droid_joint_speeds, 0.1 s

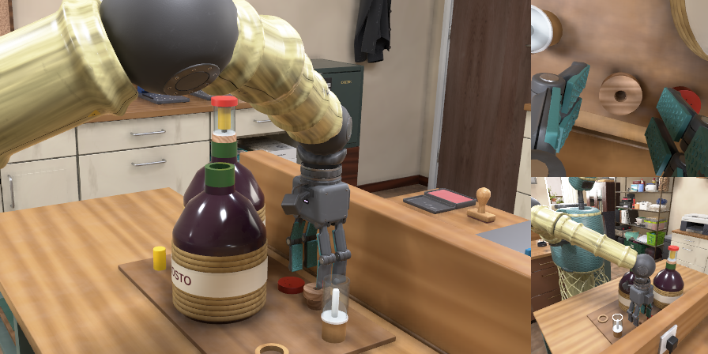R joints 121 29 45 85 -58 -67 39, 855 -186 80, 0 0 -100, -1 100 0, 63. Torso joints 517. Camera 246 -979 516, 52 81 -28, 85 -53 2

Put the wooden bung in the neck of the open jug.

[-0.10, -0.05, -0.04, -0.06, -0.01, 0.09, -0.01, 0.44, 0.000]
